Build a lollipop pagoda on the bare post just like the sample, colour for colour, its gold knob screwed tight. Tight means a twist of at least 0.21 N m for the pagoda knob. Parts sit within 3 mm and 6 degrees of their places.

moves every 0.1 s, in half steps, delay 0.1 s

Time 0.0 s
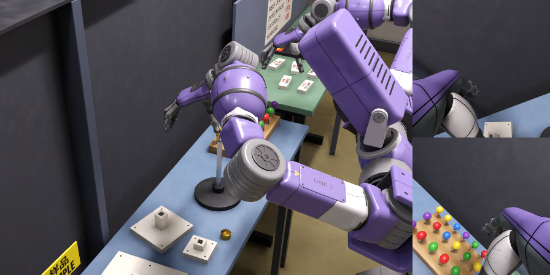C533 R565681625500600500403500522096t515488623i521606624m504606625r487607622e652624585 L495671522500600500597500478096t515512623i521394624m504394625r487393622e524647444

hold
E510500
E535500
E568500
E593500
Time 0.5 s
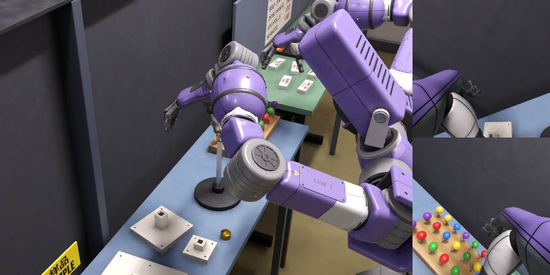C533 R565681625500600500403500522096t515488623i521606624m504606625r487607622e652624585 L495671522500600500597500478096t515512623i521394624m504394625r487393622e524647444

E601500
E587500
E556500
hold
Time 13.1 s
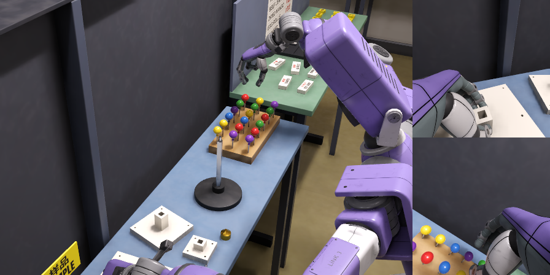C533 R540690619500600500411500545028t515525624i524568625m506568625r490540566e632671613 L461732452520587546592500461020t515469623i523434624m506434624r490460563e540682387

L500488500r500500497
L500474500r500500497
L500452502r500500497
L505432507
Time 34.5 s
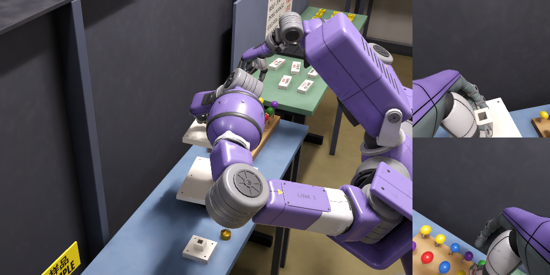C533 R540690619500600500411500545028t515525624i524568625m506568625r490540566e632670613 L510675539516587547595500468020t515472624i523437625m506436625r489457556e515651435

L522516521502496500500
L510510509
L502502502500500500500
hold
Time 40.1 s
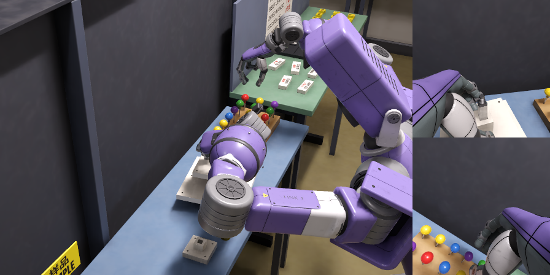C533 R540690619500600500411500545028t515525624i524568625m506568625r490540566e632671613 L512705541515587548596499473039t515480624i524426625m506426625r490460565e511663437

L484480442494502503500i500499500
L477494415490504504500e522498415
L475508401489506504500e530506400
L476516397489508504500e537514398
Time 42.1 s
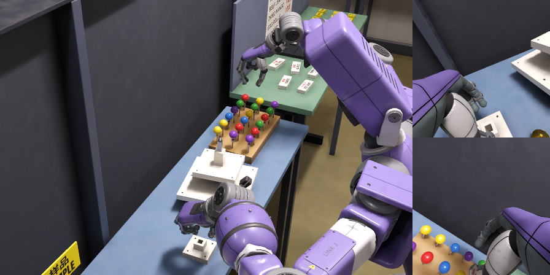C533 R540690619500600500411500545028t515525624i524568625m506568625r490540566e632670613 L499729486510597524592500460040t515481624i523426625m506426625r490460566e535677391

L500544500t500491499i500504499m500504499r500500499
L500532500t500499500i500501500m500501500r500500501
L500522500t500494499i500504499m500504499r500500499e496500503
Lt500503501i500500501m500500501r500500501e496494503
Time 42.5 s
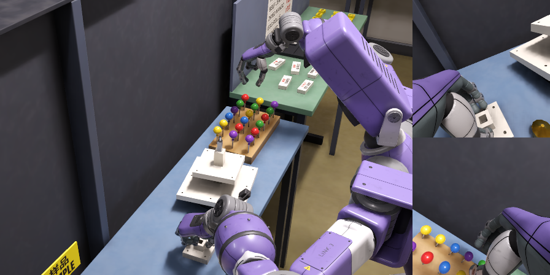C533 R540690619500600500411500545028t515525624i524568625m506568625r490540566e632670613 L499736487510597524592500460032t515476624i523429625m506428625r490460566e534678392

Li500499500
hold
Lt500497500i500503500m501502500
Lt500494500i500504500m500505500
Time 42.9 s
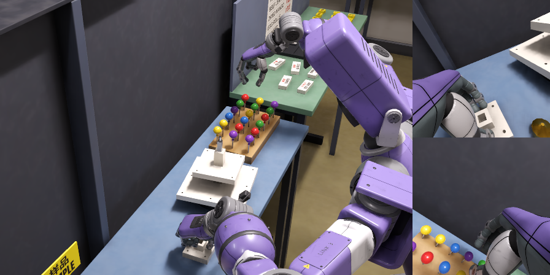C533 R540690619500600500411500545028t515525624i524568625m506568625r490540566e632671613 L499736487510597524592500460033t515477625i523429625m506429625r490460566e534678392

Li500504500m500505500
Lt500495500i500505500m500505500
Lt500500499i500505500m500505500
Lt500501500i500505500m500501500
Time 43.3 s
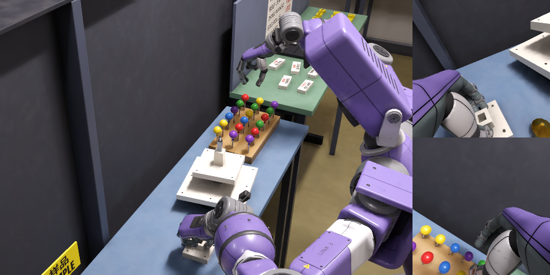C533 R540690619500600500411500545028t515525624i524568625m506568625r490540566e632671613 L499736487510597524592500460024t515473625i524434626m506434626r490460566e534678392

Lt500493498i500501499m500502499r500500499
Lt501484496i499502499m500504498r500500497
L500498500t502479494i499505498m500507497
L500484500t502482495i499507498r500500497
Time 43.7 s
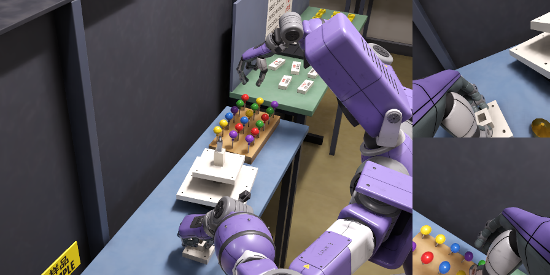C533 R540690619500600500411500545028t515525624i524568625m506568625r490540566e632671613 L499736487510597524592500460021t515470624i523434625m506434625r490460564e534678392

L500462500i499508498m499509497r500500497
L501432504500498500500
L501408508r500500497
L505394517500496500500
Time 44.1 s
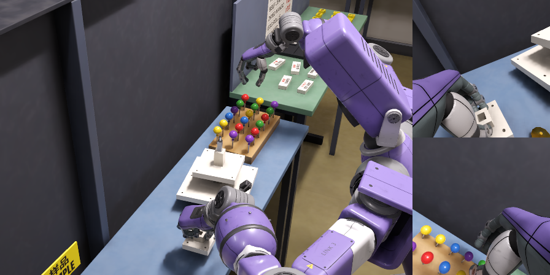C533 R540690619500600500411500545028t515525624i524568625m506568625r490540566e632671613 L499723487510597524592500461021t515470624i523434625m506435625r490460561e534675392

L507394527m500508497r500499497
L511396543498496500500
L513404555e459442558
L518416570500496500500r500499498
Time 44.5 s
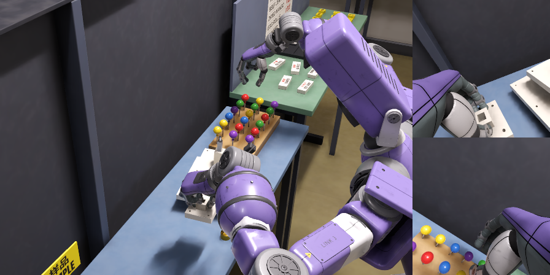C533 R540690619500600500411500545028t515525624i524568625m506568625r490540566e632670613 L502702495509597524593500463021t515470624i523434625m506435625r490459558e528666400

L520430580500496500500
L523442589500496500500
L523450598500496500500
L523454598500496500500
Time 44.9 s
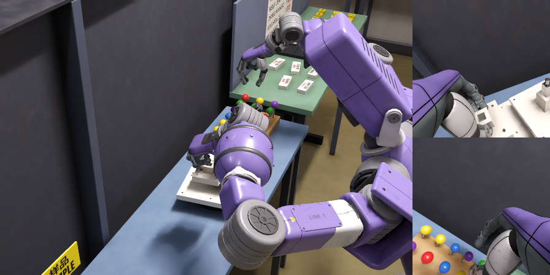C533 R540690619500600500411500545028t515525624i524568625m506568625r490540566e632670613 L506689513509597524594500466021t515470624i523434625m506435625r490458556e519655418

L523454600502496500500e474466610
L523462600502496500500e484468608
L521474598500496500500
L518490582
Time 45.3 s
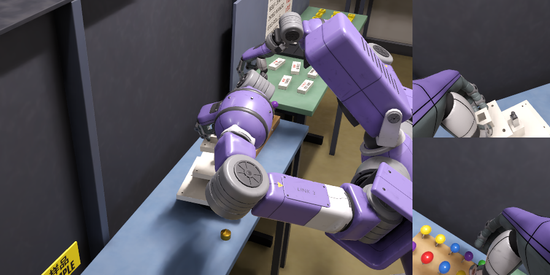C533 R540690619500600500411500545028t515525624i524568625m506568625r490540566e632671613 L511682534508597524595499469021t515470624i523434625m506435625r490458556e515648441

L514504560
L507506531
L502502512t501484496r500499499
hold
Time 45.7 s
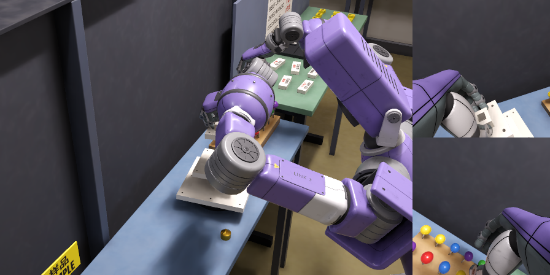C533 R540690619500600500411500545028t515525624i524568625m506568625r490540566e632670613 L513682542508597524595500470021t515470624i523434625m506435625r490458556e515647450

hold
L500504498504500501500
L501506496507502503500
L501512496
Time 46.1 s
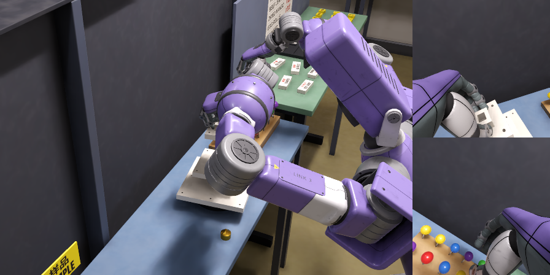C533 R540690619500600500411500545028t515525624i524568625m506568625r490540566e632671613 L513683542507596526595501469021t515470625i523434625m506435625r490457555e515648448

L500516498
L500516500
L500512500
L500508500
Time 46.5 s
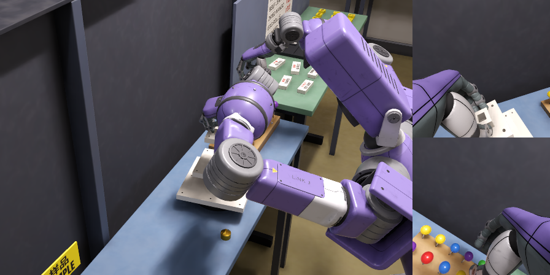C533 R540690619500600500411500545028t515525624i524568625m506568625r490540566e632671613 L513686542507596527595502469021t515470625i523434625m506435625r490457555e514649448

hold
hold
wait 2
L500500500498502498500
L500502502
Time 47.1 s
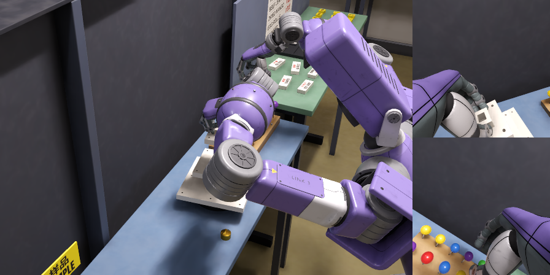C533 R540690619500600500411500545028t515525624i524568625m506568625r490540566e632671613 L513686542507596526595501468021t515470625i523434625m506435625r490457555e514649448

L500506502
L500510500
L500514498t500484495
L500514500
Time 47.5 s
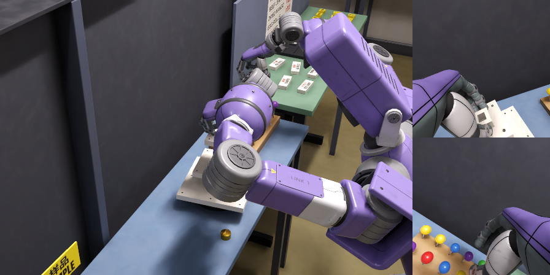C533 R540690619500600500411500545028t515525624i524568625m506568625r490540566e632671613 L513688542508596526595501468021t515470624i523434625m506435625r490457555e514650448

L500512500
L500510500e500500500
L500510500e500500498
L500510500
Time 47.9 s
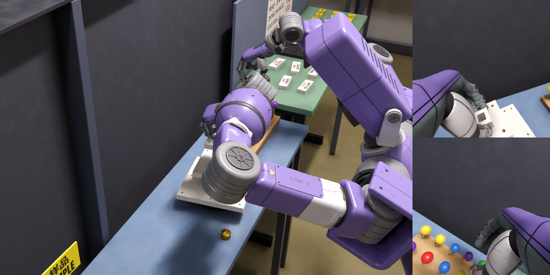C533 R540690619500600500411500545028t515525624i524568625m506568625r490540566e632670613 L513691542508596526595501468021t515470624i523434625m506434625r490457555e513651448

L500512500
L500512500
L500514500
L500514500
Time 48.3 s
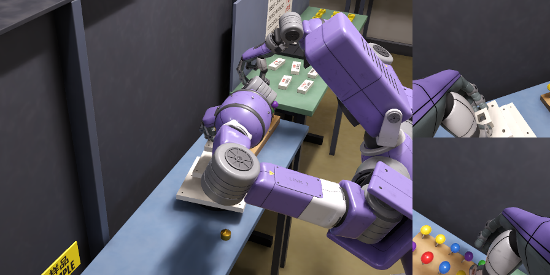C533 R540690619500600500411500545028t515525624i524568625m506568625r490540566e632670613 L513693542508596526595501468021t515470624i523434625m506434625r490457555e513652448

L500512500
hold
hold
hold
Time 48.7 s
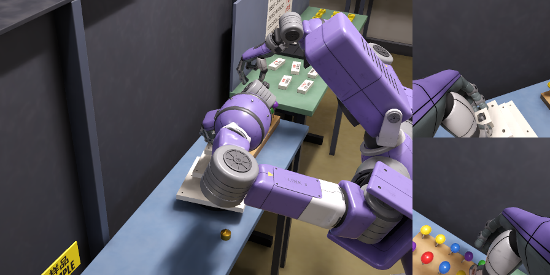C533 R540690619500600500411500545028t515525624i524568625m506568625r490540566e632670613 L513695542508596526595501468021t515470624i523434625m506434625r490457555e513653448

L500500500500496500500t502480494i499510497m500510496r500500501
L500500500500492500500t503470488i498515495m499515493
Lt503467486i498517494m499517492
L500502500t504466485i498518494m499518492
hold
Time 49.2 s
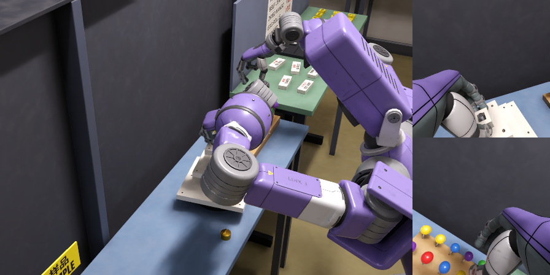C533 R540690619500600500411500545028t515525624i524568625m506568625r490540566e632670613 L513695542507596526596501471020t515470624i523435625m505435625r490457556e513653449

L500504500t502474491i499514496m500513495
Lt501491498i499505499m500505499
L500502500t500501500i500499500m500499500
Lt500501500i499498500
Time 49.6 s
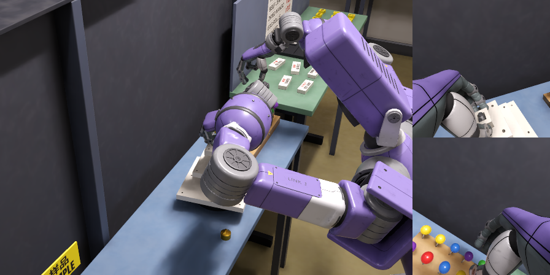C533 R540690619500600500411500545028t515525624i524568625m506568625r490540566e632670613 L513696542507596526596501471021t515471625i523434625m506434626r490457556e513653449

Lt500501500i500498500m500498500
Lt500502500i500498500m500498500
Lt500506500i500495500m500494500r500501501
Lt500508500i500494500m500492500r500501505
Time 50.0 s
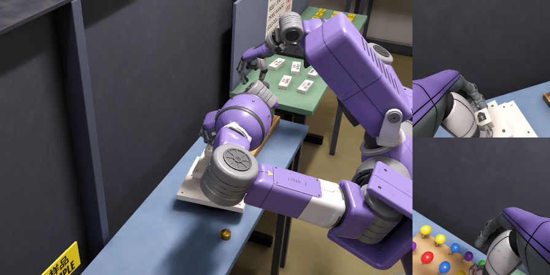C533 R540690619500600500411500545028t515525624i524568625m506568625r490540566e632670613 L513696542507596526596501471028t515474625i523431625m506431625r490457556e513653449

Lt500506500i500496500m500494500r500501505
Lr500501505
Li501500500m501500500r500501505
Lr500501504
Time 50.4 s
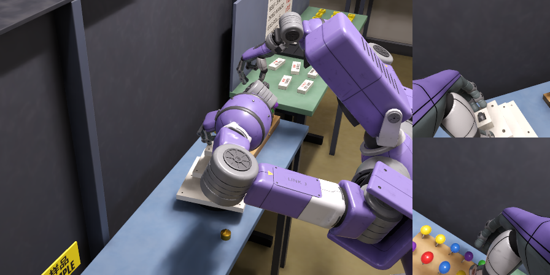C533 R540690619500600500411500545028t515525624i524568625m506568625r490540566e632670613 L513696542507596526596501471039t514480625i523427626m506425625r490459563e513653449

L500498498500498500500r500501503
L499484494498496500500i500499500
L497472482498494498500
L494482452496486499500e509480470
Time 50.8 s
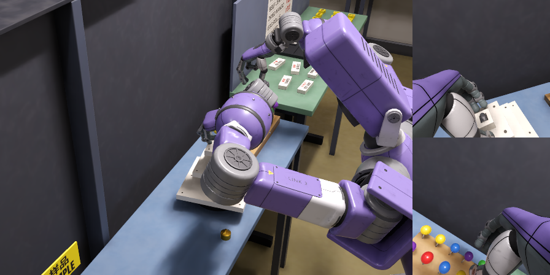C533 R540690619500600500411500545028t515525624i524568625m506568625r490540566e632670613 L512693540507596525596500474039t514480625i524426626m507426625r490460566e513652448

L491506424492476499500
L497522413489468498500
L508532415487464498500
L515534418487464498500
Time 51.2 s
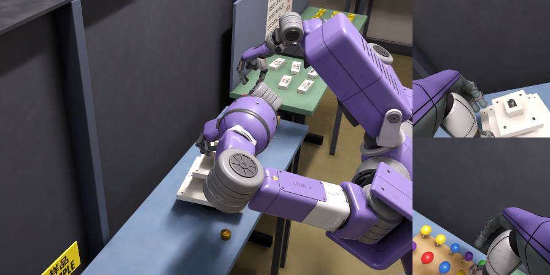C533 R540690619500600500411500545028t515525624i524568625m506568625r490540566e632671613 L512696524503598521600498494039t515480625i524426626m507426625r490460566e514651440

L517528422487464498500
L516530428487462498500e504492489
L515540431485462496500
L511554443485464496500
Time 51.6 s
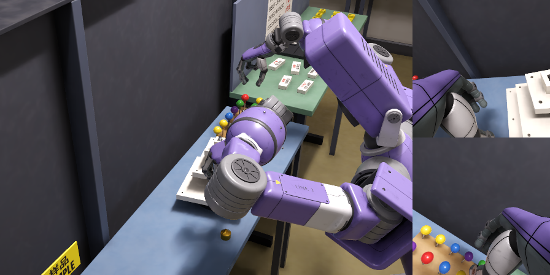C533 R540690619500600500411500545028t515525624i524568625m506568625r490540566e632670613 L515703508500599513598497520039t515480625i524426626m507426625r490460566e515650436

L507568456487462496500e489520520
L505584471487462498500e491510540
L505592481487464498500e490512550
L502588489489470498500e493510554
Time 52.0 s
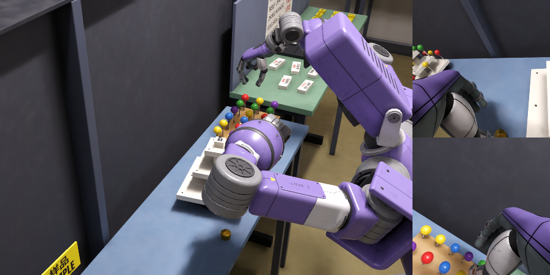C533 R540690619500600500411500545028t515525624i524568625m506568625r490540566e632670613 L516719501499600504589499545039t515480625i524426626m507426625r490460566e513653443

L501578496491476497500e495512552
L500546498
L500518500498496500500
hold
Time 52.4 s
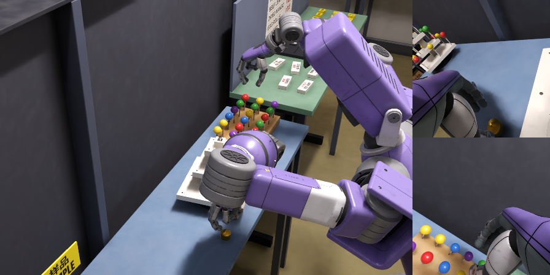C533 R540690619500600500411500545028t515525624i524568625m506568625r490540566e632670613 L516730500500600500584500555039t515480625i524426626m507426625r490460566e512655450

hold
L500520500
L500542500t501498500i500501500
R500500500 L500548500i500502500m500502500
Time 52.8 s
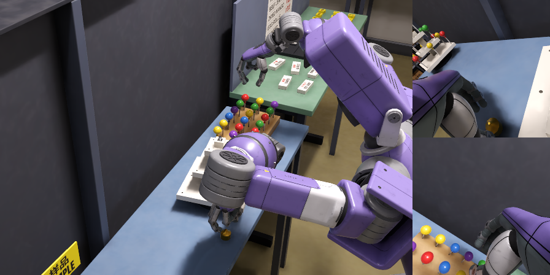C533 R540690619500600500411500545028t515525624i524568625m506568625r490540566e632670613 L516734500500600500584500555039t515480625i524426626m507426625r490460566e511658451

L500538500t500499500
L502528500
L500520500
hold
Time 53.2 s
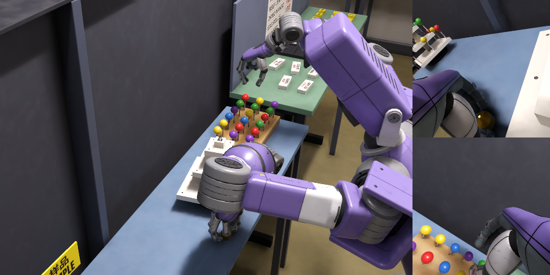C533 R540690619500600500411500545028t515525624i524568625m506568625r490540566e632670613 L516740500500600500584500555036t515479625i524428626m507428625r490460566e510662452

L500504500
hold
Lt500494500i500506500m500505500
L500500500
Li500506500m500505500
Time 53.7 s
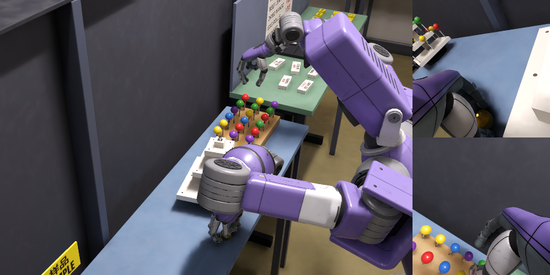C533 R540690619500600500411500545028t515525624i524568625m506568625r490540566e632670613 L516741500500600500584500555031t515477625i524431626m507430625r490460566e510662452

Lt500494500i500506500m500505500
Lt500495500i500504500m500505500
Lt501491498i499504499m500503499
Lt502481493i499508497m499507496r500500497
